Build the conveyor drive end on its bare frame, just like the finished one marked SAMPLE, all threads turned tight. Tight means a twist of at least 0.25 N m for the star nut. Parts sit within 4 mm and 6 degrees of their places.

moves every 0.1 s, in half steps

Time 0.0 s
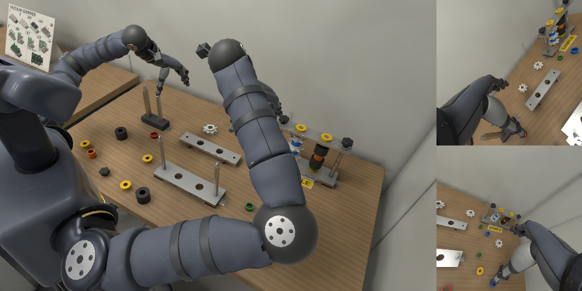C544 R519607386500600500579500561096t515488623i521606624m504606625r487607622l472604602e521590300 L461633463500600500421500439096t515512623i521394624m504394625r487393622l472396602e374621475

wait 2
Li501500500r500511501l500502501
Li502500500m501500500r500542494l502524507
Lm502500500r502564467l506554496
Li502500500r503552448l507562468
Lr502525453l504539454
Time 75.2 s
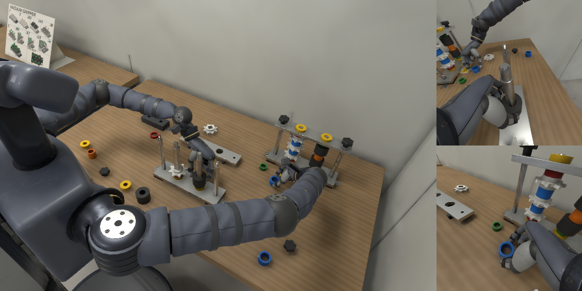C544 R560706420454588513528500596021t515520624i515567625m507545563r490543556l478542551e533633333 L487691410485587454404499528028t515483624i515426625m506455563r490457556l478458551e395641463

Lt501500500i500500501
Lt500501500i500498500
Lt500503500i500498500
Lt500504500i500497499
Lt500508500i500492500m500501503r500501502l500501501
Li500491500m500500506r500503503l501503503
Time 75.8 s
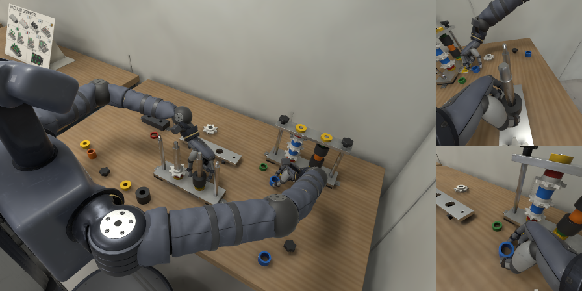C544 R560706420454588513528500596021t515520624i515567625m507545563r490543556l478542551e533633333 L487691410485587454404499528037t515489624i515419625m506456564r490458557l478459551e395641463

Lt500504500m500500506r500502506l500501504
Lm500500506r500501504l500501503
Lm500501505r500500503l501501506
Lm500501504r500500502
Lm500500503r500500502
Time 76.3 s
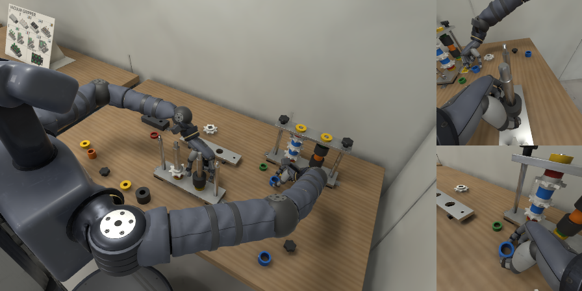C544 R560706420454588513528500596021t515520624i515567625m507545563r490543556l478542551e533633333 L487691410485587454404499528041t515492624i515415625m506457573r490460563l479461558e395641463

R496486500 L501490502r500500502
R489462501500498500500 L500470504r500500502
R478438501500494500500e508474468 L502444512500504500500r500500502
R461420504500490500500e508474461 L504420523500508500500r500500502
R452410504500488500500e505468460 L505406534500512500500
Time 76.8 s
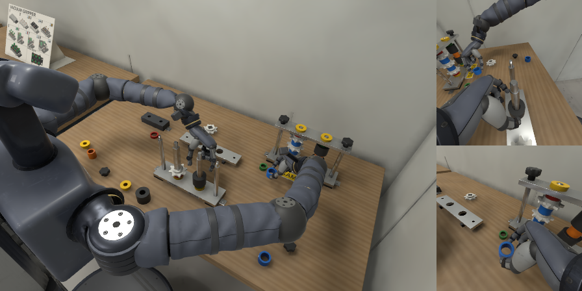C544 R553692421453588511523500597021t515520624i515567625m507545563r490543556l478542551e534628327 L487677414483587454405499532041t515492624i515415625m506456574r490460566l479461559e396636464

R448410506500488500500e505470468 L506400536500512500500
R448412506501488502500 L505400538500512500500
R447410504501488502500 L505400538500514500500
R443412504500486500500t500510498i502491498 L499400539500514500500
R438418505498484501500 L492402543500516500500e516450491
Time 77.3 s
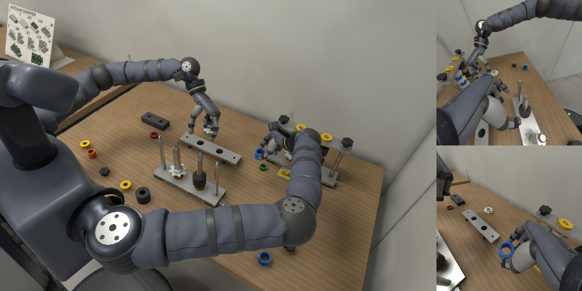C544 R539668422452588505511500599021t514520624i515567625m507545563r490543556l478542551e535618321 L488650425478588457410499544041t515492624i515415625m506456574r490460566l479461559e400624463

R431426504498480501500e497462502 L477416549500520500500e510454492
R423432506501478502500e496464505 L458434556500526500500e501468497
R416440506501474502500e496470509 L438464557500530500500e486486503
R410452502498472501500e494478515 L423498555500530500500e467506514
R403462503498470501500e495482519 L417528549500528500500e453522519
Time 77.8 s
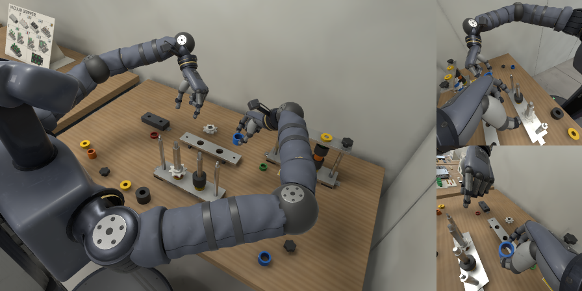C544 R517652422452588494488500599020t514520624i516567625m507545563r490543556l478542551e533610322 L472640439469588464424499565041t515492624i515415625m506456574r490460566l479461559e397618463

R401472503500468500500e494486526 L415548541498524501500e446532523
R400480501501466502500e494490531 L417560532498522501500e444534518
R398486502501464502500e493492536 L419564527501520502500
R397490500500464500500e491492542 L419564523501518502500
R397492500498466501500e489494545 L416562522500518500500
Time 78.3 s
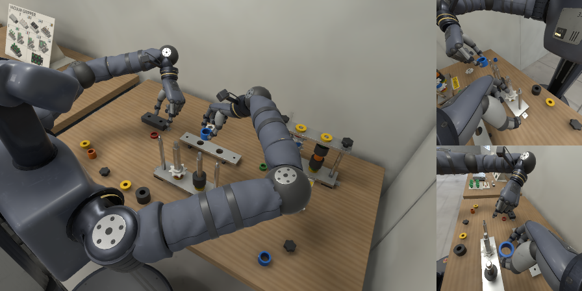C544 R489648421457588479457500590020t514520624i516567625m507545563r490543556l478542551e531607331 L450656448462588470437500578041t515492624i515415625m506456574r490460566l479461559e381627468

R397498505498470501500e486496549 L413560521500516500500
R399510508500474500500e485502552 L413558516500514500500
R413518508501480502500e485502547 L412556515498512501500
R434522509501488502500 L411554513498512501500
R460518506 L409552510500510500500
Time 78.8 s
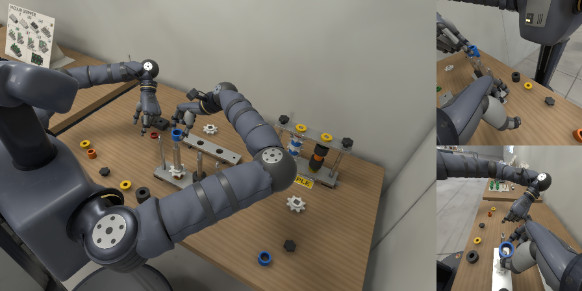C544 R467651423461587471441500580020t514521624i516567625m507545563r490543556l478542551e527606344 L425672452459588475448500585041t515492624i515415625m506456574r490460566l479461559e361634469

R483508503 L407550506501508502500
L405546503501506502500
Rt502510499 L402544502500504500500
L402544502
L402542500500502500500
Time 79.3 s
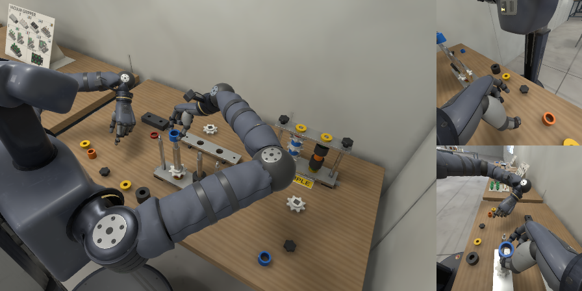C544 R465652423461587471441500581021t515520624i516567625m507545563r490543556l478542551e527607344 L399685453458588477451500587041t515492624i515415625m506456574r490460566l479461559e338637463

L402538497
L403536495
L413534496
L430526498
L455516498
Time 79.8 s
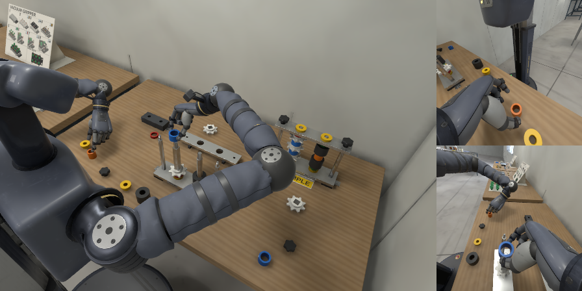C544 R465652423461587471441500581021t515520624i516567625m507545563r490543556l478542551e527607344 L376693452458588477451500587041t515492624i515415625m506456574r490460566l479461559e320634454

L481508499
hold
hold
hold
hold
R501518502 L500518500t500496500i500505500
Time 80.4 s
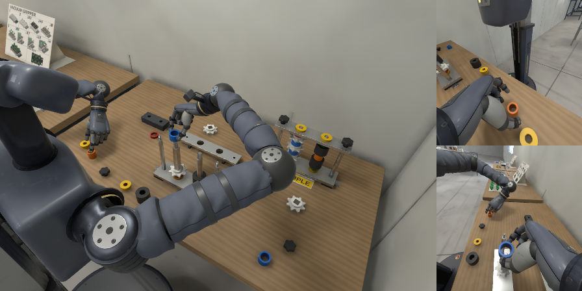C544 R466652423461587471441500581021t515520624i516567625m507545563r490543556l478542551e527607344 L375694452458588477452500587041t515492624i515415625m506456574r490460566l479461559e318634453

R503536501 L502536499t500488500i500512500
R503544501 L502546499498500501500i500512500e514508508
R503542501 L501544502t500490500i500512500
R500538500 L500530500t500491500i500511500
R499532498e500510504 L499516498t500492500i500505500
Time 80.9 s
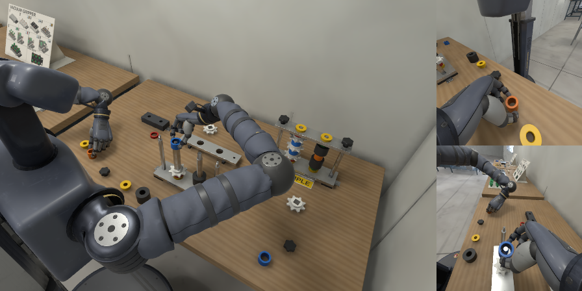C544 R466662424461587471441500581021t515520624i516567625m507545563r490543556l478542551e528612345 L375704452457587476452500587020t515478624i515430625m507456574r490460566l479461559e321636455

R499542498 Lt500492500i500505500
R500556500502500499500 L500502500t501499499i501504499
R500568500 Lt501497499i501509498m500500497r500500498l500499498
R502570499e499532510 Lt501494498i502512497r500500497l501500497
R502570499 Li501509497m500500497
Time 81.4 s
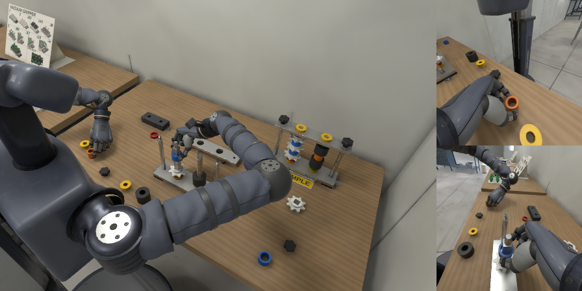C544 R466678423461587471441500581021t515520624i516567625m507545563r490543556l478542551e528620347 L375705452457587476452500587016t515476624i515434625m507456572r490460564l479461558e321636455

R500564500 Lt500490498i501509498m500500497r500500497l501500497
R500548500 Lm500500497r500500497
R500532500 Lm500500497l500500498
R499516498 Lm500500497r500500497l500500498
hold
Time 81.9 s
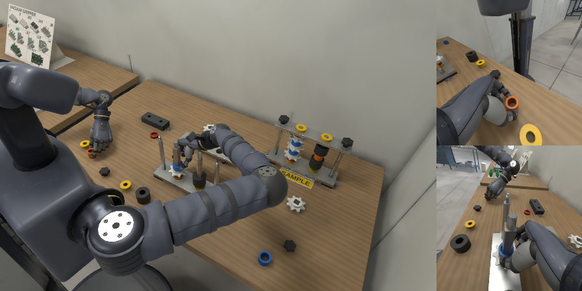C544 R466689423461587471441500581021t515520624i516567625m507545563r490543556l478542551e528626348 L375705452457587476452500587016t515476624i515434625m507456568r490460560l479461554e321637455

Lm500500497r500499497l500499498
hold
Rt500508499i500493499 L502496499m500500497r500499498
Rt500503500i500498500 L507472496500498500500m500499498r500499499l500499499
Rt500499500i500501500 L513444490500496500500
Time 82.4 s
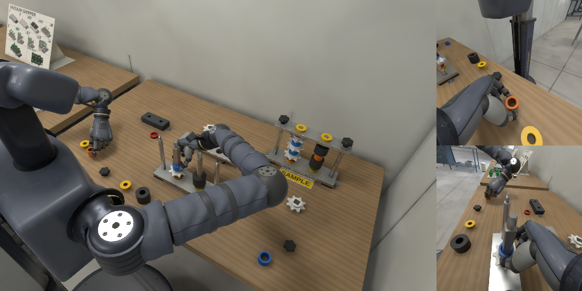C544 R466689423461587471441500581021t515520625i515568626m507545563r490543556l478542551e528626348 L376701451458587476451500587016t515476624i515434625m507456564r490459557l479460552e321636454

Rt500498500i501502500 L524424482500490500500
R502496499t500496500i500503500 L541414475500486500500m500500499r499499499l500499499
R503478501t500496500i500504500 L552412471500486500500
R506456506500502500500t500489500i500513500m500499505r500498504l501498502e501470497 L560416469500486500500e516486512
R513430511500506500500t500483500i500520500m500499506r500499503l501497503e501454493 L568424466498484501500e529488518
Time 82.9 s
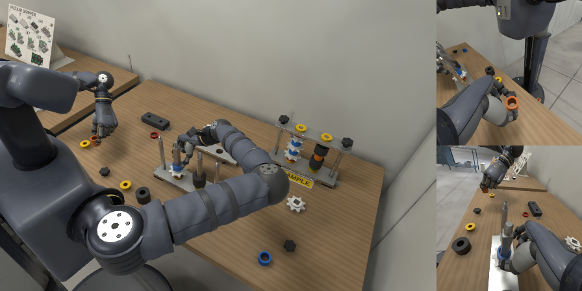C544 R467682424461588472442500581034t515512625i515578626m507544565r490542558l479541552e528623347 L389678444461588472440500580016t515476624i515434625m507455563r490458556l478458551e321632455

R523410512500512500500t500479500i500524500m500500506r500498507l500498506e503448485 L576432464498484501500
R534402511500516500500t500486500m499500506r500500504e504446475 L581442464500486500500
R544402505500520500500m499500506r500500504l500500503 L588450465500488500500
R558410497500524500500r500500502l501500502 L592458464499490498500
R569420489498526501500m500500502r500500502 L595464465499490498500
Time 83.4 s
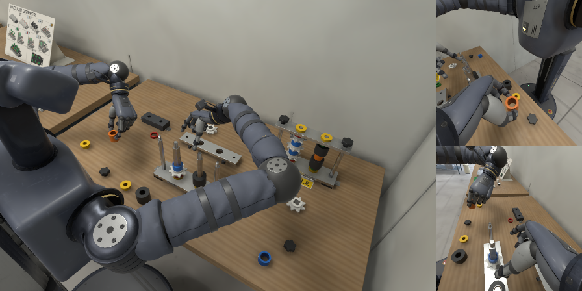C544 R479657426456588480458500591061t515495625i515598626m506544574r490541564l479539558e530610339 L413664434465587467432500573016t515476624i515434625m507455562r490458556l478458551e336632463

R582436479498530501500l500500502e511466434 L598470466500490500500e581496530
R591452470500534500500r500499501e510472423 L600472465500490500500e586492523
R595470461500536500500r500499501l500500501e511486416 L600472465500490500500e587490520
R598486454500536500500r500499501e508498415 L597472464500490500500
R599500452500536500500e505506419 L597470464499490498500
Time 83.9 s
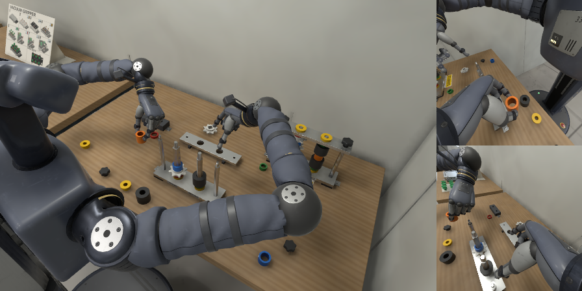C544 R504648417452587495489500599061t515495625i515598626m506544574r490540565l478539560e533605319 L440656425467587464425500567016t515476624i515434625m507455562r490458556l478458551e360630469

R596508451500534500500r500500501e503512423 L598470466499490498500
R595514449499534498500e499514429 L598472466502490499500
R595518449499534498500e496516431 L598472466502490499500
R594518447500534500500e494514439 L596472467499490498500
R595516449500534500500 L596474467499490498500
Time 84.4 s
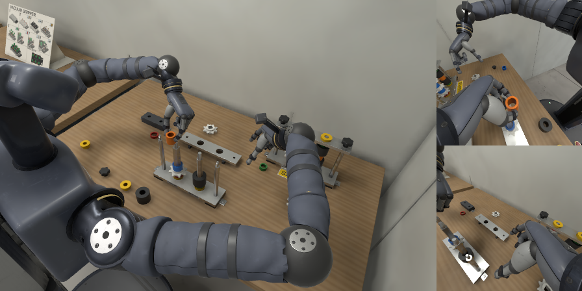C544 R530652404452587511522500598061t515495625i515598626m506544574r490540566l479539560e532608299 L467648416471587461420500560016t515476624i515434625m507455562r490458556l478458551e385625467

R594516450500534500500 L597484469500490500500
R594518450500534500500 L594496471500488500500
R594520450499534498500 L576514480502488499500
R592524451499534498500e491510468 L553522489501490497500e536500482
R585532459500536500500 L526518497
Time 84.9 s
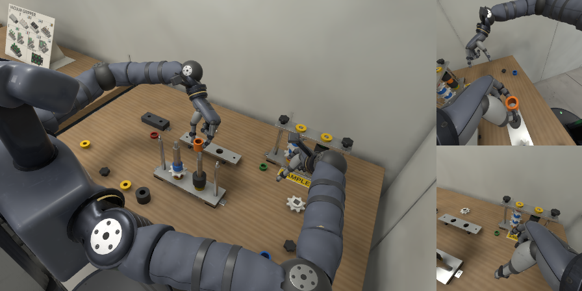C544 R556658391458587525552500586061t515495625i515598626m506544574r490540566l479539560e530613287 L487650410474587458415500552016t515476624i515434625m507455562r490458556l478458551e403623461

R578540468500536500500
R569554475499536498500
R559566483499538498500
R547578494500538500500 L500500500
R535590506500536500500
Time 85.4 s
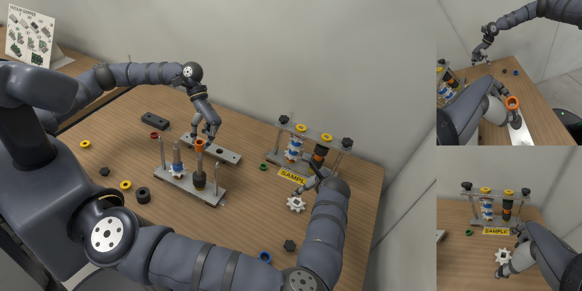C544 R573675387469587538578500563061t515495625i515598626m506544574r490540566l479539560e530617285 L487650410475587458415500552016t515476624i515434625m507455562r490458556l478458551e404623461

R521598518499534498500e513520532
R510598526499530498500e514532533
R500582525500524500500
R497560520500518500500
R497532511
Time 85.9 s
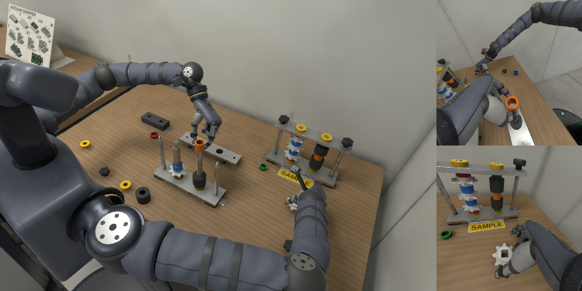C544 R575697393478588543590501544061t515495625i515598626m506544574r490540566l479539560e533623294 L487650410475587458415500552016t515476624i515434625m507455562r490458556l478458551e404623461

R498508505
Lt502490498r500499499
hold
hold
hold
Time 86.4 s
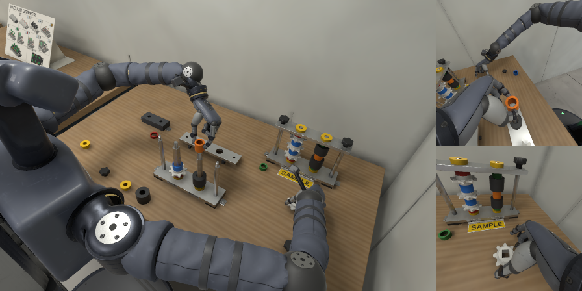C544 R575697393478588543590501544061t515495625i515598626m506544574r490540566l479539560e533623295 L487650410475587458415500552016t515476624i515434625m507455562r490457556l478458551e404623461

R499516498502502499500t500507500i500492500 L498516501499500503500t501485497i502515496m500500501r500500501l500500501
R499534498t500510500i500489500 L498532501t502480494i503520493
R499542498t500510499i500490499 L500542500t502479494
R500540500t500508499i500491499 L500540500t502478494i504521493r500499499l501500500
R500528500t500510500i500489500 L498536501m500500499
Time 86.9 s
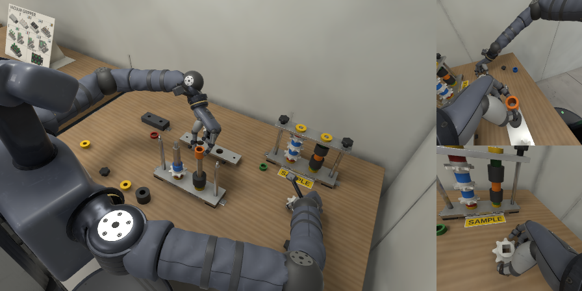C544 R575706393479587544590500543042t515507624i515584625m506544574r490540566l479539560e533627296 L487659410474587458415499552015t515475624i516435625m507455563r490457556l478458551e403628461

R500514500t500512500i500494500 L498530501
R500504500i500495500 L499534498
Rt500501500i500496500 L499542498
Rt500507499i501486498m500500498r500500498l500500498 L500552500e497524499
Rt501515498i502478497m500500497r500500497l501500497 L500560500e499526498
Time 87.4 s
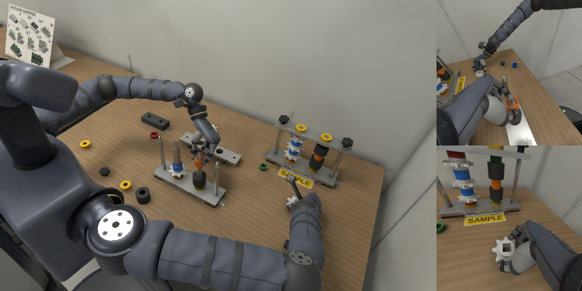C544 R575707393479587544590500543034t515512624i515578625m506544573r490540565l478539559e534628297 L487671410474587458415499552015t515475624i517435625m507455562r490457556l478458551e403633461

Rt501520497i502478496m500500497 L500562500e496530497
Rt501523496i502478496m500500497r500500497l501501497 L498558501e498528497
Rm500500497r500500497 L498542501500500500500
Rm500500497l501500498 L500528500
Rm500500497r500500497l500500498 L500514500
